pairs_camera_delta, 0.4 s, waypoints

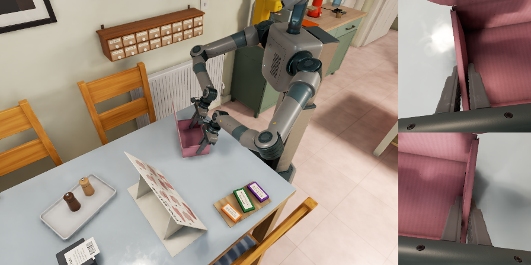R -52 -46 1576, -45 69 57, -21 -70 69, 9. L -6 104 1411, -45 70 55, -20 -68 70, 13. Base. Camera 1100, 2 -71 -70

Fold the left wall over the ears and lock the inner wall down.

R: position x=+0 y=+3 z=+3 rotation rx=+0.4 ry=+0.0 rz=+0.5 grip=-9 | L: position x=-1 y=-1 z=-3 rotation rx=-0.5 ry=-0.1 rz=-0.2 grip=-5 | base forward=+0 left=+0 turn_left=+0.0
